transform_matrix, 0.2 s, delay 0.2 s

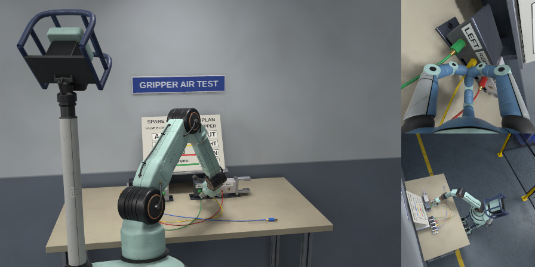R 523 -363 52, 82 -8 -57, 20 -89 41, 1, tips 0 -9 133, 5 3 131, -9 7 134. Base. Camera -1301 69 804, 95 -20 -24, -21 -98 0
matrix: 0.542 0.201 0.816 0.523 0.450 -0.889 -0.080 -0.363 0.710 0.411 -0.573 0.052; gripper: 0.001; thumb: 0.000 -0.009 0.133; index: 0.005 0.003 0.131; middle: -0.009 0.007 0.134
base: 0.000 0.000 0.000

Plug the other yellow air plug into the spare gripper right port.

matrix: 0.542 0.201 0.816 0.514 0.450 -0.889 -0.080 -0.362 0.709 0.411 -0.573 0.057; gripper: 0.024; thumb: 0.000 -0.021 0.133; index: 0.017 0.009 0.132; middle: -0.018 0.010 0.133
